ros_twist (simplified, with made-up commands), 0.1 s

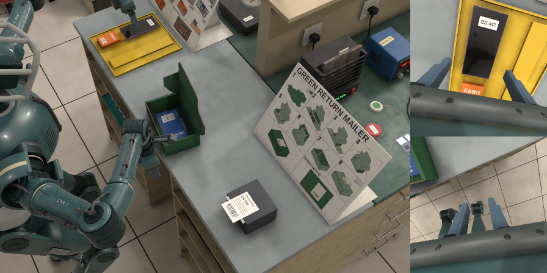R 388 -219 992, 14 -1 -99, 1 -100 1, 35. L 530 512 943, 14 2 -99, 16 -99 0, 98. Base. Camera 247 -1022 2278, 21 54 -82, 93 -38 -1

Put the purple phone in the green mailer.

right_twist: {linear: {x: 0.000, y: 0.000, z: 0.000}, angular: {x: 0.00, y: 0.00, z: 0.00}}
right_gripper: {position: 0.035}
left_twist: {linear: {x: 0.096, y: 0.011, z: -0.132}, angular: {x: 0.00, y: 0.00, z: 0.00}}
left_gripper: {position: 0.095}
cmd_vel: {linear: {x: 0.000, y: 0.000}, angular: {z: 0.00}}
